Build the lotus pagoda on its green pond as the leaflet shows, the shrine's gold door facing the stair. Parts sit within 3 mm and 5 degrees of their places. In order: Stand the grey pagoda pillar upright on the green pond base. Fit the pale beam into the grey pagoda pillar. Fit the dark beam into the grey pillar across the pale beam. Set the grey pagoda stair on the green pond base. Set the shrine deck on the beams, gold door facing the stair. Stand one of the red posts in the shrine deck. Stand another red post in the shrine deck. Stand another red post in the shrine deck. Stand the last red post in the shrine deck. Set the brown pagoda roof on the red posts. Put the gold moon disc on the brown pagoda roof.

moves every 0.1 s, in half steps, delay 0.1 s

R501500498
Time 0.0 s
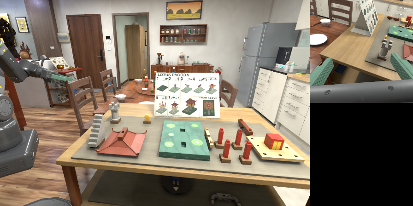C520 R370549485593532516523480405110e321456423

E490504
E467512
E443521
E432525
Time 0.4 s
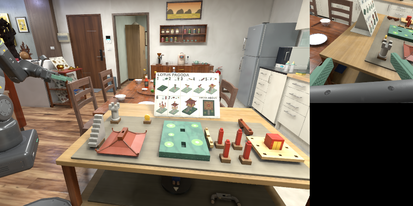C520 R370549485593532516523480405110e321456423

E445520
hold
hold
hold
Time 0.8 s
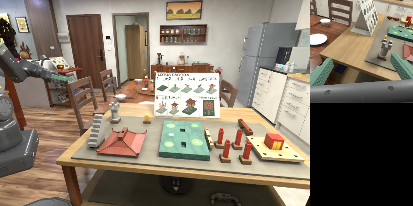C520 R370549485593532516523480405110e321456423

hold
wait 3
B498497500
B493488500
B487476500
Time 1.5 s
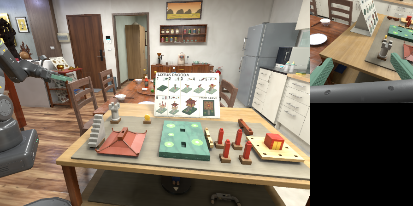C520 R370549485593532516523480405110e321456423

B481465500
B477456500
R500498498 B474451500
B472448500
